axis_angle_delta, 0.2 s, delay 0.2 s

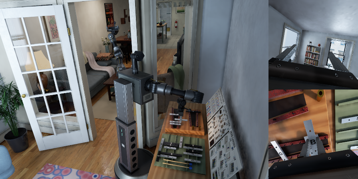R 323 -388 122, 0 0 -100, -82 -57 0, 21. L 176 490 1028, -63 -71 33, -75 66 -3, 110. Base. Camera -1086 -1409 1241, 57 71 -40, 76 -64 -6

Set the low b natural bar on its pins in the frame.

right position: 4.5 9.2 -0.9; rotation: 0.29 0.04 0.96 0.9; gripper: 1.2
left position: -0.1 0.1 0.0
base: 0.0 0.0 0.0
